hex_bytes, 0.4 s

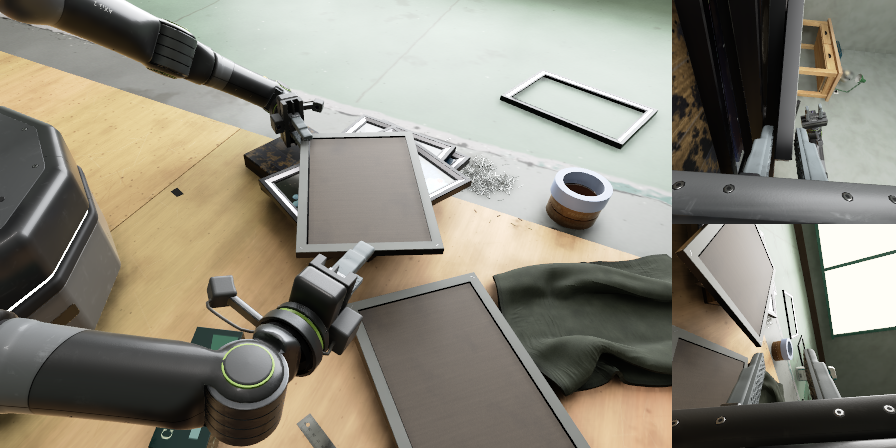R 23 410 340, 48 24 84, 25 -96 13, 40. L -65 538 791, 41 0 -91, 0 -100 0, 22. Camera 647, 0 70 71, 100 0 0

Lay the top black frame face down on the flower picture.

801800802800801800A345B691E6E58008018008C2
